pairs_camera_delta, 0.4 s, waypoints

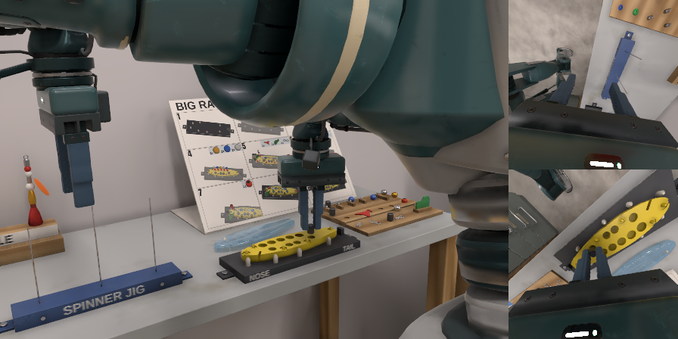R 101 94 814, 3 97 23, -99 6 -11, 12. L -211 23 539, 3 97 23, -53 -18 83, 63. Base. Camera 341, -3 -97 -23

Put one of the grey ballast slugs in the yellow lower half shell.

R: position x=+1 y=+14 z=+3 rotation rx=-0.2 ry=+0.1 rz=-0.2 grip=-4 | L: position x=+0 y=+0 z=+0 | base forward=+0 left=+0 turn_left=+0.0
